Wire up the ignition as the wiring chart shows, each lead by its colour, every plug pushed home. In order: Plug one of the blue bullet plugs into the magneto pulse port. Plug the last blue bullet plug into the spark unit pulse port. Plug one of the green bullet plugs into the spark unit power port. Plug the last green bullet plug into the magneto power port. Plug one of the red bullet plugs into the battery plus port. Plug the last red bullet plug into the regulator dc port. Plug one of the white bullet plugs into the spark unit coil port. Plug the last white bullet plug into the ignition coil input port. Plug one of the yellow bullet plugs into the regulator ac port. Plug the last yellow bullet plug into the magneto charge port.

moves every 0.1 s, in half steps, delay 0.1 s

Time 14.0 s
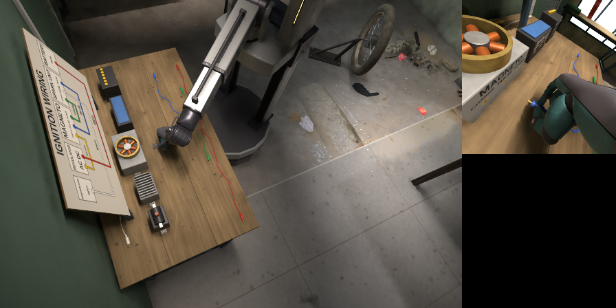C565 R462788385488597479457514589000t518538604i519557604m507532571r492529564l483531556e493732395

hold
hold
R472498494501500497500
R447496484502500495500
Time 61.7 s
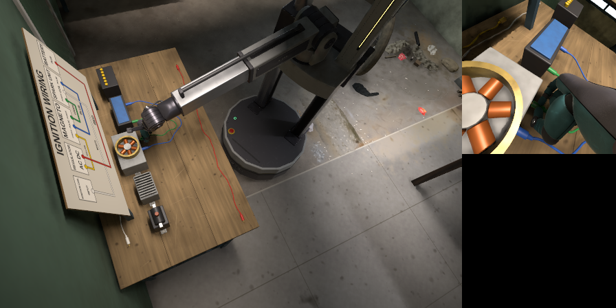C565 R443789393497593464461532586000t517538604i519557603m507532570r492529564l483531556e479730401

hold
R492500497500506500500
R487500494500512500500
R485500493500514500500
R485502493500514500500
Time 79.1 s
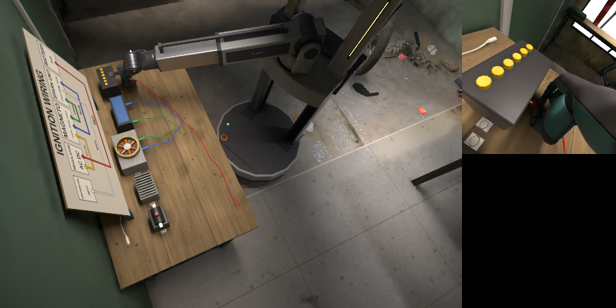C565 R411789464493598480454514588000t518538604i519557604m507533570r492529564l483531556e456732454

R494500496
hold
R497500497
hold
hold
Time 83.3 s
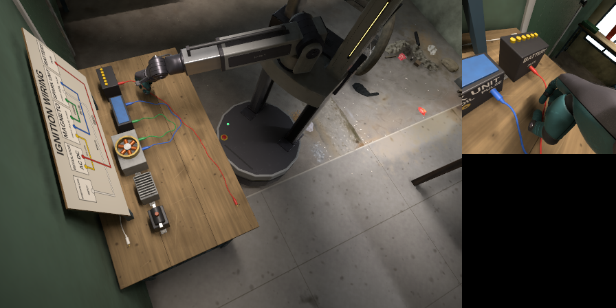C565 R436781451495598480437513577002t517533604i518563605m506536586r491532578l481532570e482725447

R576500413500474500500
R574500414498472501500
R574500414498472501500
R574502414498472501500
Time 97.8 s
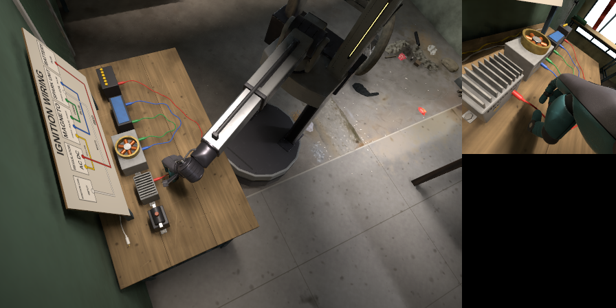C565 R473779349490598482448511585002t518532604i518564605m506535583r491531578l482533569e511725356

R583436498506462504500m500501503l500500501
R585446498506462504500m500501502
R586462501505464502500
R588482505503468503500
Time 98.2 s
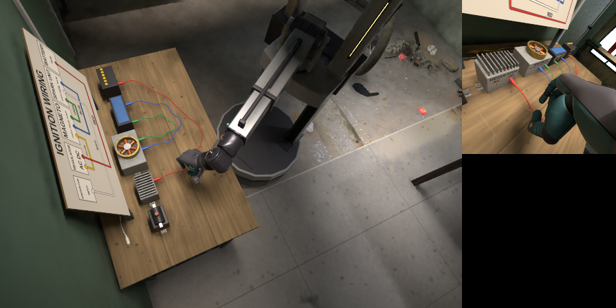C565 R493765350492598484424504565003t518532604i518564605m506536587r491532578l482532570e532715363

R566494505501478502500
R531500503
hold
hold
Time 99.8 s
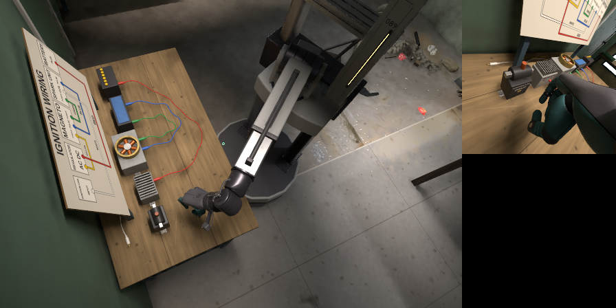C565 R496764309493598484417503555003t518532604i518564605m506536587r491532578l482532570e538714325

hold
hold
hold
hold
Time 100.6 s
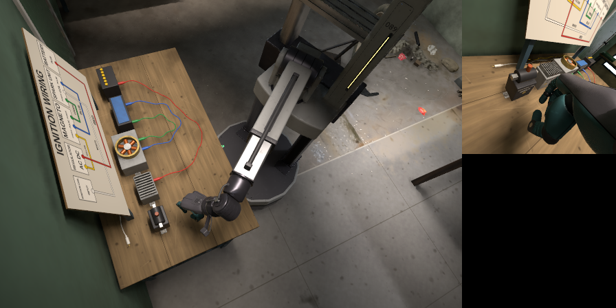C565 R496764306493598484417503555003t518532604i518564605m506536587r491532578l482532570e537714320

R457506461509482495500
R436506445512474493500
R430508439512470493500
R428510440512470493500
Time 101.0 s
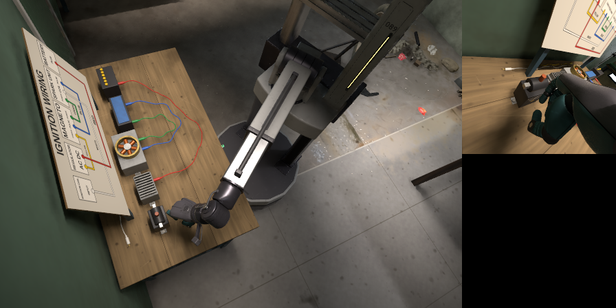C565 R486764299498599490410503543003t518532604i518564605m506536587r491532578l482532570e529714314

R429512442511470496500
R427516449509470496500
R428524457509470496500
R430534467506472498500
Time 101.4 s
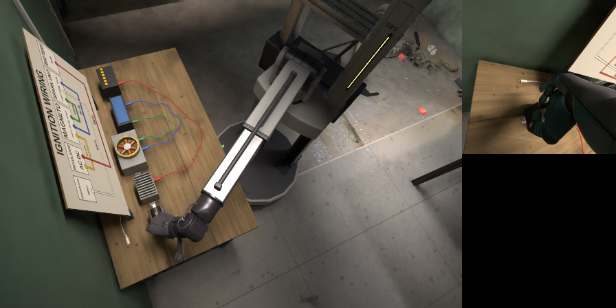C565 R471766288504600499403504523003t518532604i518564605m506536587r491532578l482532570e514715304

R431542477501474497500
R433552487499476498500
R436560495497476499500
R436566501496476500500
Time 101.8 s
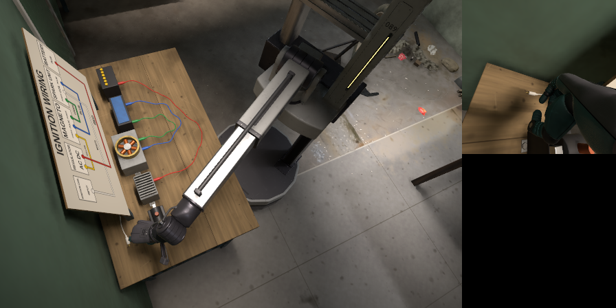C565 R457775284506600502400506505003t518532604i518564605m506536587r491532578l482532570e500722301

R438570506493476498500
R444564511493480498500
R453556511491484499500
R466542511492488501500
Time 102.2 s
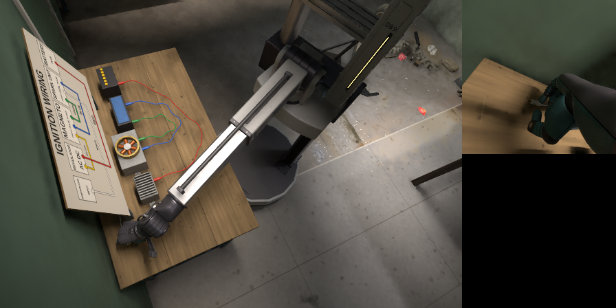C565 R445788286507600499401507489003t518532604i518564605m506536587r491532578l482532570e487733307

R476532511494492500500
R489518504
hold
R499504498
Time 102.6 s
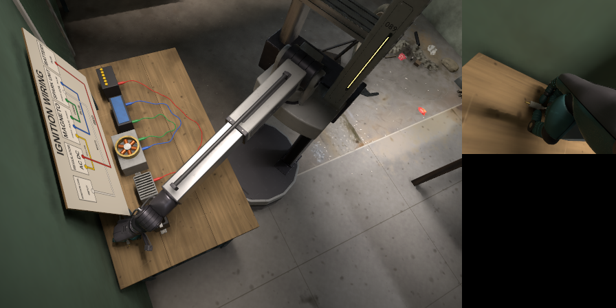C565 R440793288507600496402507484003t518532604i518564605m506536587r491532578l482532570e482738312

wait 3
R500506496
R502508495
hold
hold
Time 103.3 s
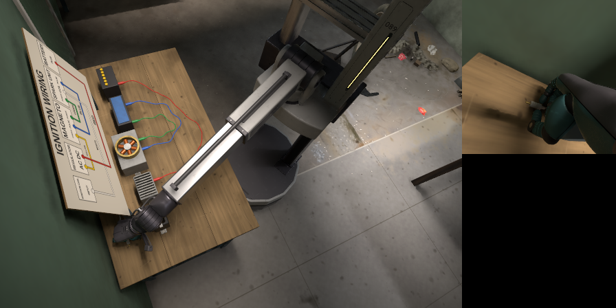C565 R440793287507600496401507484003t518532604i518564605m506536587r491532578l482532570e482739312

R501504497
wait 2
R495510498500498500500
R488516496500496500500
R488522496
R492522497
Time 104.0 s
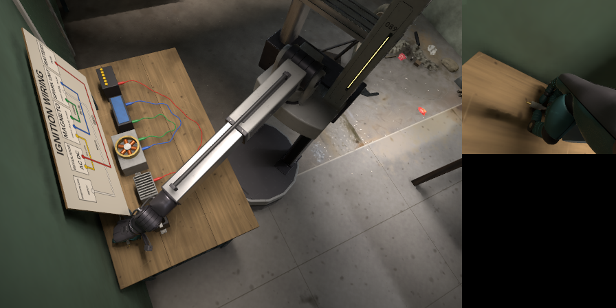C565 R439794287507600496402507483003t518532604i518564605m506536587r491532578l482532570e481740312

R497520497
R499516498
R501512497
hold
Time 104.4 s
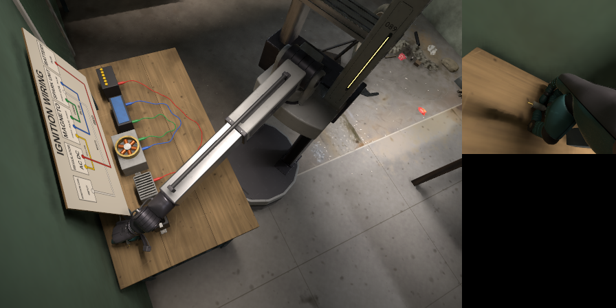C565 R438798287507600496402507482003t518532604i518563604m506536587r491532578l482532570e480743312

hold
Rt500503500i500498501
Rt499505500i500496500
hold
Ri501496500
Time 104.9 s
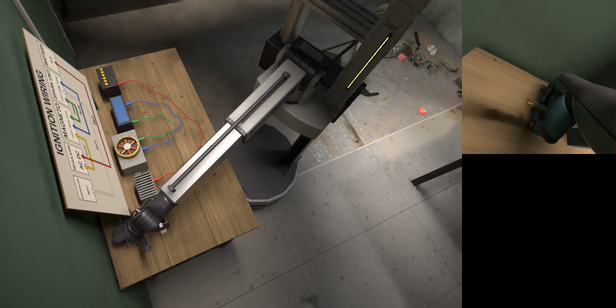C565 R438798287507600496402506482000t518535604i519561604m506536587r491532578l482532570e480743312

Rt501503497i501495498m500500499r500499498l501500499
Rt502510493i502489494m500499496r500499496l501499497
Rt503516488i503485489m500498496l502499496
R501504497t502516490i503486490m500498496r500499496l502499496
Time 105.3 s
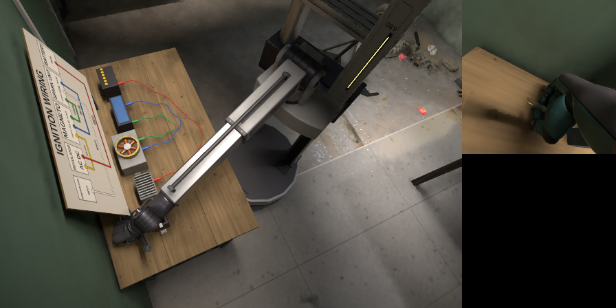C565 R438798287507600496402506482000t517536604i519559604m506536586r491531578l482532570e480743312

Rt502518489i504485490m500498496r500499496l502500496
Ri503485491m500498496r500499496l501500496
R499506498m500499496r500499496l501499496
Rm500499496r500499496l501499496
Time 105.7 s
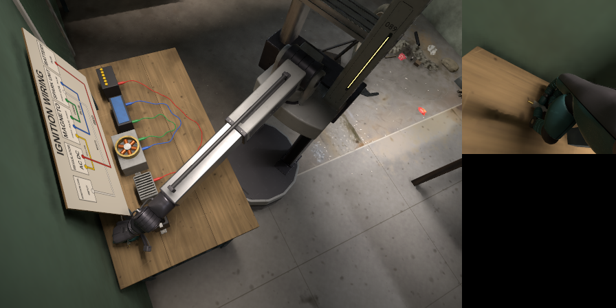C565 R439798287507600496402507482000t518537604i519557602m507533580r492530573l483531563e480743312

Rm500499496r500499496
Rm500499496r500499496l500500498
Rm500499496r500499496
hold
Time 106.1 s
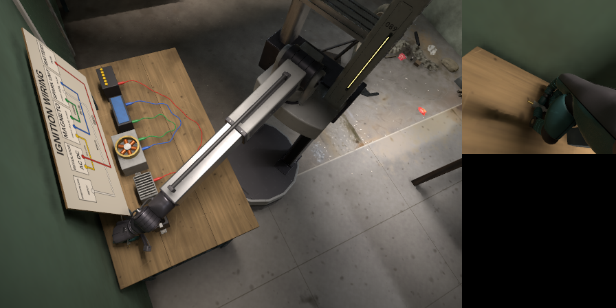C565 R438798287507600496402506482000t518538604i519557603m507532575r492528568l484530559e480743312

Rm500500497r500500497l500501499
hold
hold
R501494497t501518488m500501498r500501497
R500482496
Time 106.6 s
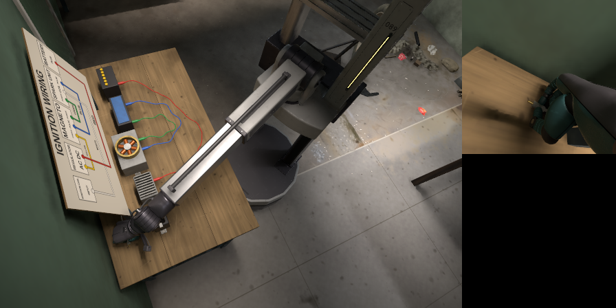C565 R438798287507600496402507482000t518538604i519557603m507532571r492528565l483531557e480743312

R505470485501500504500
R509460477504500509500
R513446472505500513500
R514434469504500516500
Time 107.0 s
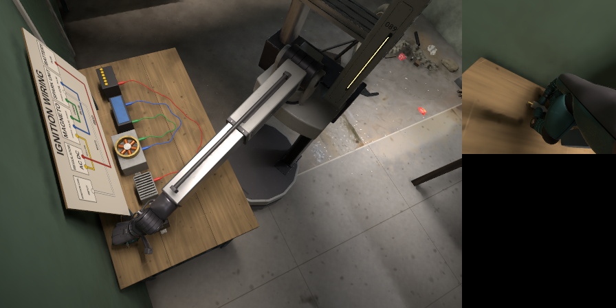C565 R439790284503600497402503483000t517538604i519557603m507533570r492529564l483531557e482738309

R512422470502498516500
R510414475500496517500
R510404477498494518500
R509398477496494519500
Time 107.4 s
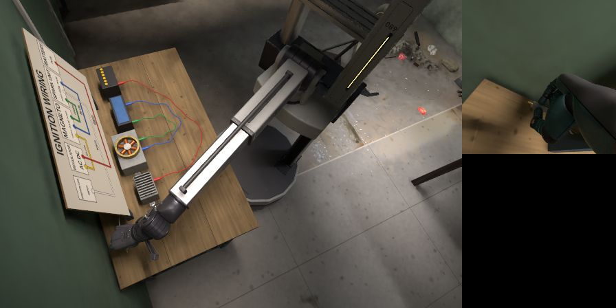C565 R442772279491600498402491481000t517538604i519557603m507533570r492529564l483531557e489726305

R509396477496492517500
R509394477496492517500
R507392480494492517500
R507394480494492517500t503518487l501500500
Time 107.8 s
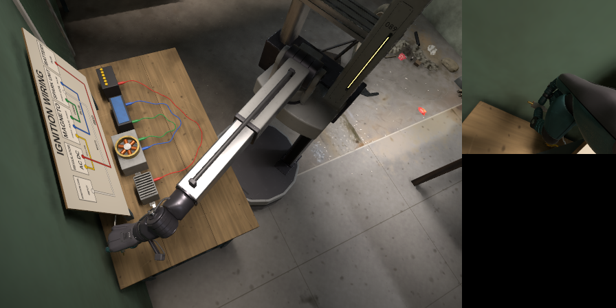C565 R443749275479598494405478476000t517538604i519557603m507533570r492529564l483531557e495710304

R507396480494492517500
R507396480494492517500
R507394480494490517500
R507392480494490517500
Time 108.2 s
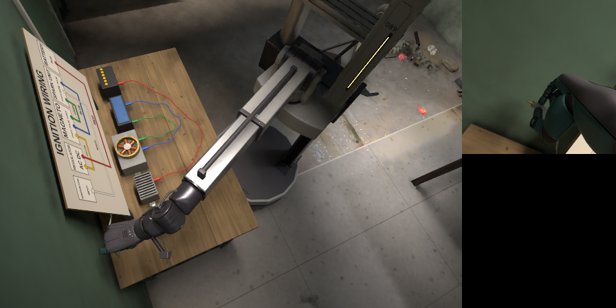C565 R444726272468594488410466472000t518538604i519557603m507533570r492529564l483531556e500695305

R507394480492492518500
R507396478492492518500
R507396480492492518500
R507394480492490518500
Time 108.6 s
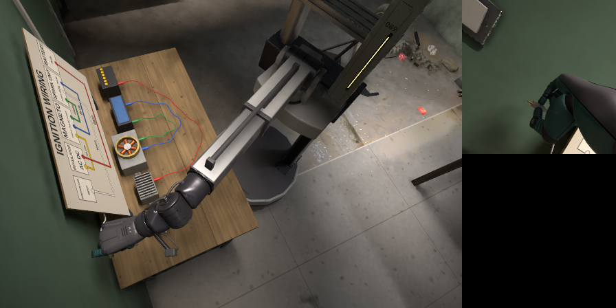C565 R445706268459589482416455469000t518538604i519557603m507533570r492529564l483531556e504680305

R507394480490490519500
R507396480490492519500
R509396479489492521500
R509396479489490521500
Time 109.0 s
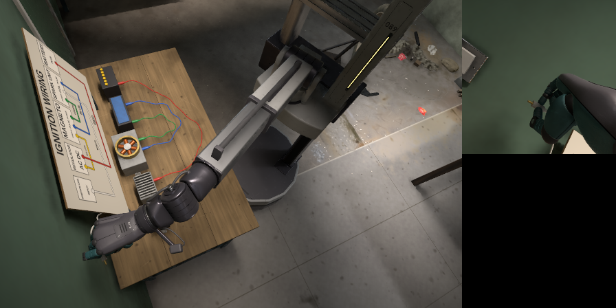C565 R447679264448581472426441467000t518538604i519557603m507533570r492529564l483531556e507666306

R509396479489490521500
R509396479487490522500
R509396479485490523500
R507400480486490525500
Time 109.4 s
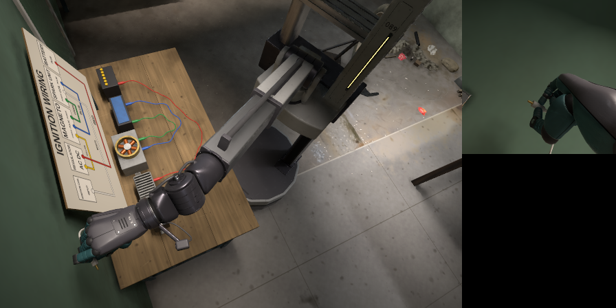C565 R448656260439569462439428468000t518538604i519557603m507533570r492529564l483531556e509653306

R509404479487492522500
R509410479486492520500
R507416480488492519500
R506424481490494519500
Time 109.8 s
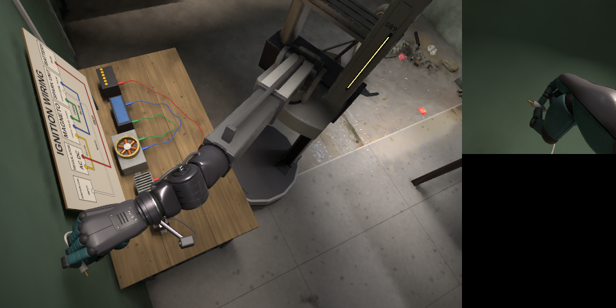C565 R450634257432555452453417472000t518538604i519557603m507533570r492529564l483531556e510643306

R506432483489494515500
R506438483490494514500
R505446485490496512500
R505450485492496512500
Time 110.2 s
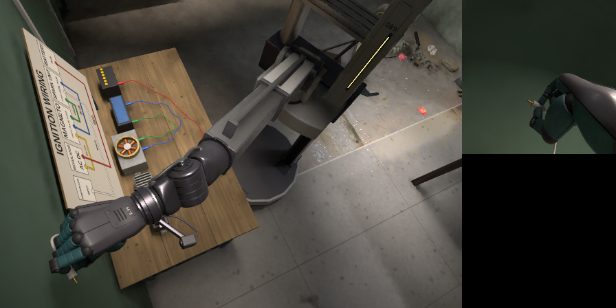C565 R451621254429545446462411475000t518538604i519557603m507533570r492529564l483531556e510635305

R503456486493496509500
R502462489495496508500
R502468489494496507500
R503474490494496507500
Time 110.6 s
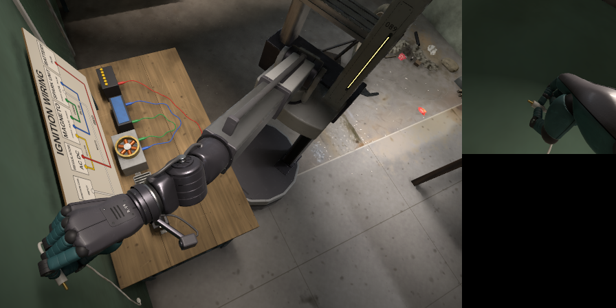C565 R452609252427537442469407479000t518538604i519557603m507533570r492529564l483531556e509630303

R501484491
hold
hold
hold
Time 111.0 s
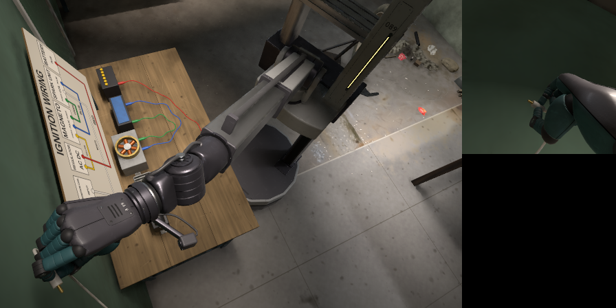C565 R452605252428534440472406481000t518538604i519557603m507533570r492529564l483531556e508628303

hold
hold
R502508493
hold
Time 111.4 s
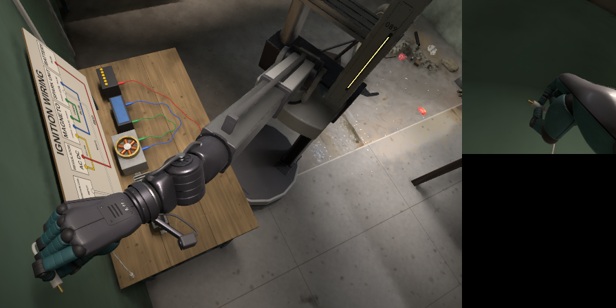C565 R452605252428534440472406481000t518538604i519557603m507533570r492529564l483531556e508628303

hold
hold
hold
hold
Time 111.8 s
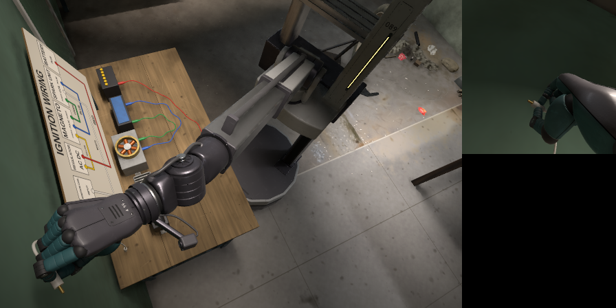C565 R452605251428534440472406481000t518538604i519557603m507533570r492529564l483531556e508628303

hold
hold
hold
hold
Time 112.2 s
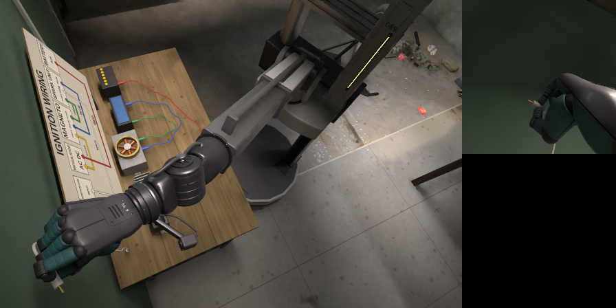C565 R452605251428534440472406481000t518538604i519557603m507533570r492529564l483531556e508628303

hold
hold
hold
hold
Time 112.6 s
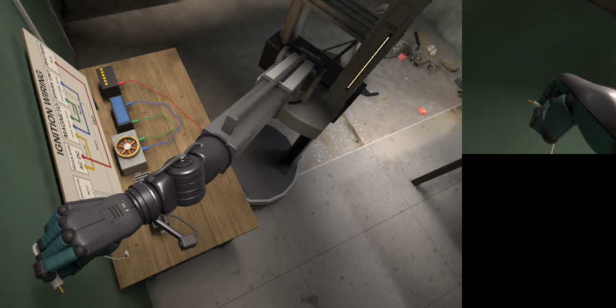C565 R452605251428534440472406481000t518538604i519557603m507533570r492529564l483531556e508628303

hold
hold
Rt502518486i503486491
hold
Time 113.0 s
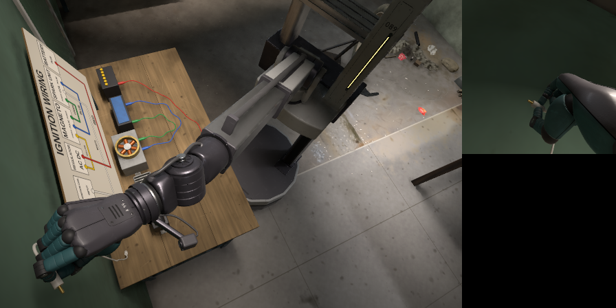C565 R452605251428534440472406481000t518538604i519557603m507533570r492529564l483531556e508628303

hold
hold
hold
hold
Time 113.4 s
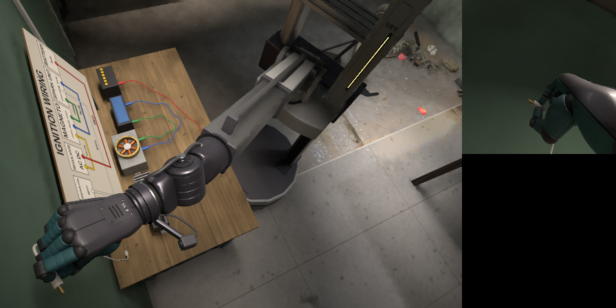C565 R452605251428534440472406481000t519538604i519557604m507533570r492529564l483531556e508628303

hold
hold
hold
hold
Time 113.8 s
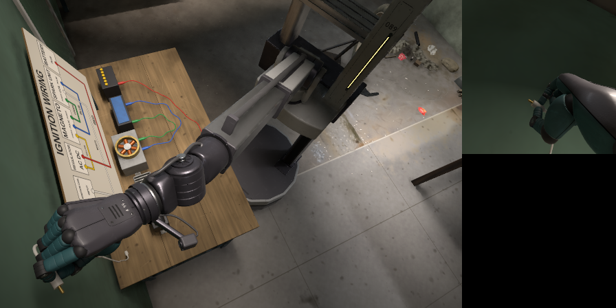C565 R452605251428534440472406481000t519538604i519557604m507533570r492529564l483531556e508628303

hold
hold
hold
hold
hold
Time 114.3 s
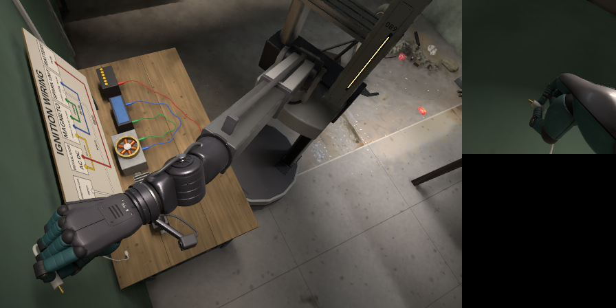C565 R452605251428534440472406481000t519538604i519557604m507533570r492529564l483531556e508628303

R526504507506510493500
R555502520510520486500
R577500528512526481500
R580500531513530478500
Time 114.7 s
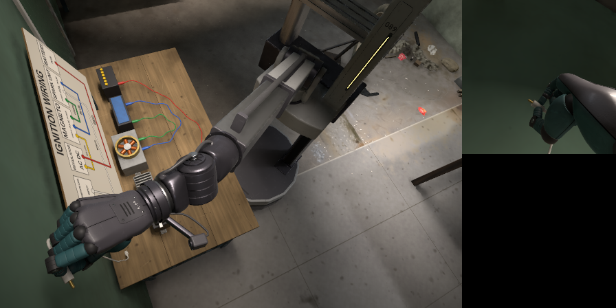C565 R458605254425539446466408480000t519538604i519557604m507533570r492529564l483531556e516625303

R581500533512530476500
R582502535512530474500i503485490
R580500536510532475500
R580500536510532475500
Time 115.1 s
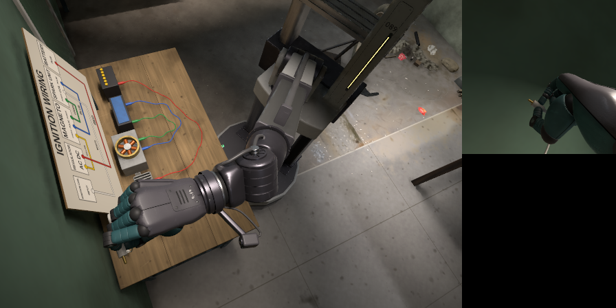C565 R474605263424555465448416483000t519538604i519557604m507533570r492529564l483531556e536617303

R579500534507532474500
R580500536505532473500
R577500539505532473500
R575504544505530473500
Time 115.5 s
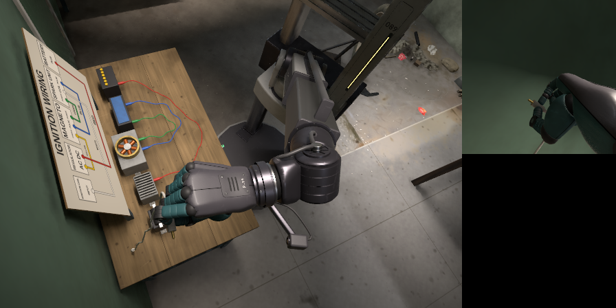C565 R491605272429569483431428493000t519538604i519557604m507533570r492529564l483531556e552608300

R569506551502530471500
R561514558500530472500
R541526563499528475500
R523542566500524477500
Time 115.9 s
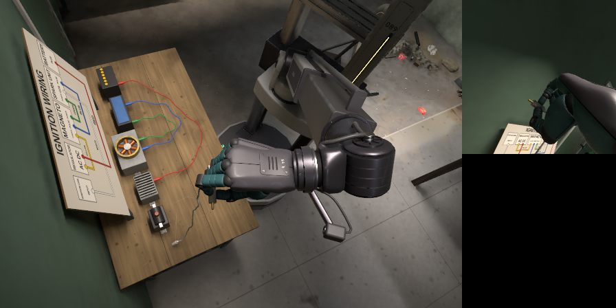C565 R505606284442581496419442509000t519538604i519557604m507533570r492529564l483531556e563600301

R501558564499520481500t500517487i503485489
R486568559501516485500
R476574554499516487500
R472576556500514489500
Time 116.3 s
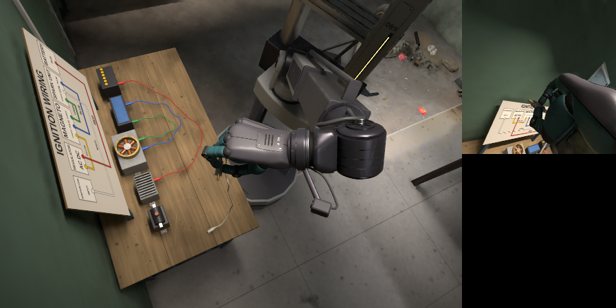C565 R507617298453588502414453521000t518538604i519557604m507533570r492529564l483531556e562604308

R471582558500514489500
R468584562498514490500
R466586562498514488500
R467588564498514488500
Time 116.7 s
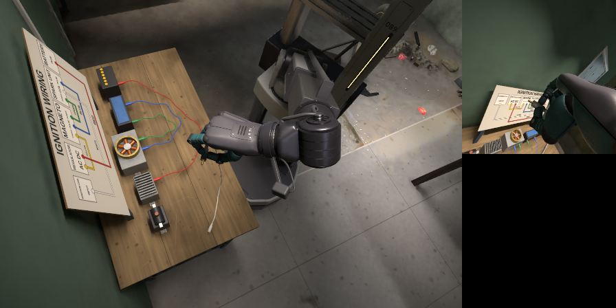C565 R501633311459591505414460530000t518538604i519557604m507533570r492529564l483531556e555616317

R467588564498516490500
R469586563498516490500
R469586563498514490500
R467586564496514491500
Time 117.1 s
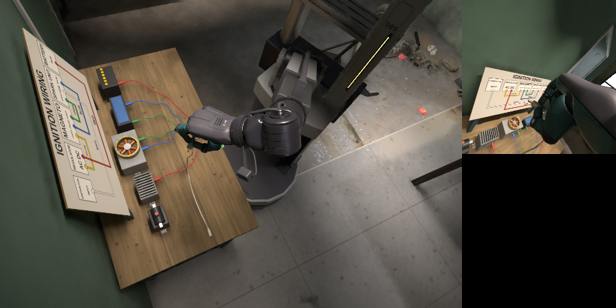C565 R494651326467594507415467540000t518538604i519557604m507533570r492529564l483531556e546629328

R467588564496514491500
R467586564496514489500
R467586564496514489500
R467586564496516491500
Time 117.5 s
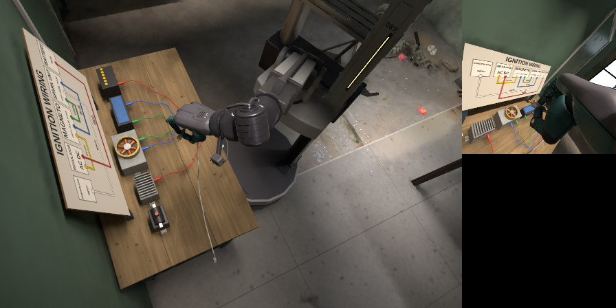C565 R489667338474596507416474548000t518538604i519557604m507533570r492529564l483531556e538642339

R467586566496516491500
R467586566496514491500
R467586566495514491500
R467586564495514491500
